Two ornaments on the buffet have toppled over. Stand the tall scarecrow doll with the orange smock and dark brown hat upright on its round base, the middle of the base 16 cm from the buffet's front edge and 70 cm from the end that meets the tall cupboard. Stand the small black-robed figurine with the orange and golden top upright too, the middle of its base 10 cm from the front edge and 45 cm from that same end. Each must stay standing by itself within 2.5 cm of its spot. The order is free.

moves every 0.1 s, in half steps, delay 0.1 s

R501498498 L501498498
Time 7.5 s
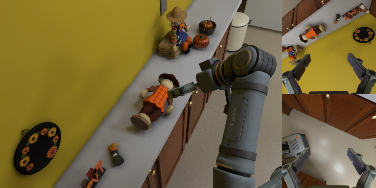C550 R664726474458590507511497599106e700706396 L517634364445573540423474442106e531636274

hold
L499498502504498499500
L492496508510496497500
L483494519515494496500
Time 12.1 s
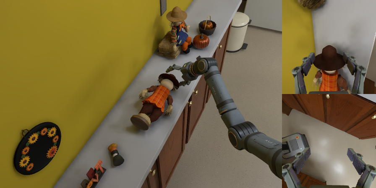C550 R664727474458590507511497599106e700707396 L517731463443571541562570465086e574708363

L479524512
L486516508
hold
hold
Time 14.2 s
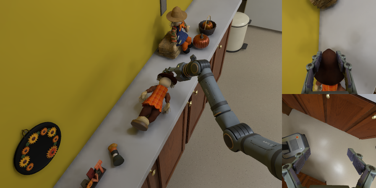C550 R664726474458590507511498599106e700707396 L512726463444567549565572475044e569709360

L499496498500500500490
L501496498500500500490
L501494496501500502490
L495472491508498498490
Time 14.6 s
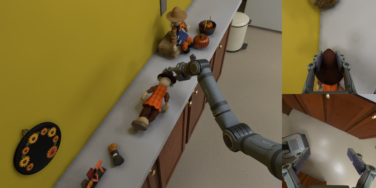C550 R664727474458590507511498599106e700707396 L512726464444567549565572476040e569708361

L490444486519496495490
L482416480529494492490
L478402473537492490490
L475398472540492489490
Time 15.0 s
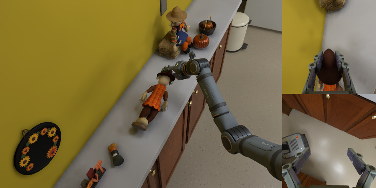C550 R664727474458590507511498599106e700707396 L510717462445563555568572486036e566710357

L475400472542492488490
L475404472542492488500
L475406472542490488500
L475412472542490488500
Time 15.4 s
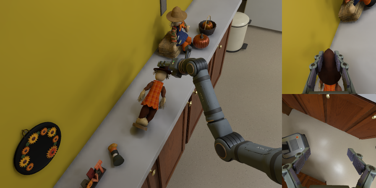C550 R664726474458590507511498599106e700707396 L506700457447552567574567508034e558711351

L475414472540490489490
L475418472541492491500
L475422470541492491500
L475426470543490490500
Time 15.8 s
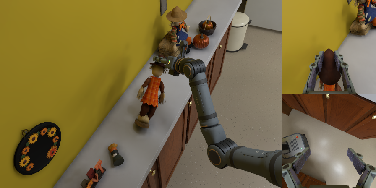C550 R664727474458590507511498599106e700707396 L501686453446538575578556528033e550710344

L475428470542490488500
L475434470542490488500
L477436469540490489500
L477444469541490491500
